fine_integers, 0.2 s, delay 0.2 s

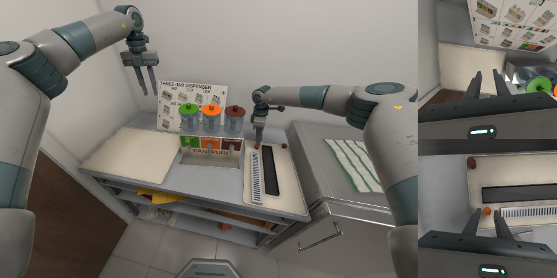R 709 -251 58, -7 -16 -98, -93 37 1, 39. L 759 297 305, 0 0 -100, 11 -99 0, 34. Base. Head 2 42. Camera 141 3 582, 74 3 -67, 4 -100 0
70923,-25115,5830,16798,-24717,1392,3866,75897,29744,30524,31347,1699,49,3377,0,0,0,359,7341

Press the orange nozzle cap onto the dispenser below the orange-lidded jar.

70925,-25011,5026,16852,-24751,1426,3866,75872,29737,30526,31354,1697,45,3377,3,8,1,356,7341
